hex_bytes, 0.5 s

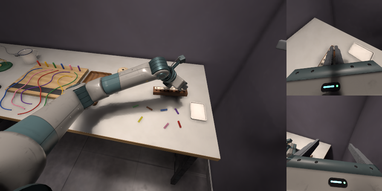R 472 186 378, -4 28 96, 100 0 4, 128. L 217 494 530, 61 71 36, 53 -2 -85, 8. Camera 565, 0 73 68, 100 0 0

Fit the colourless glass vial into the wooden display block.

80080080080080080000078A7F6880800800800F2E
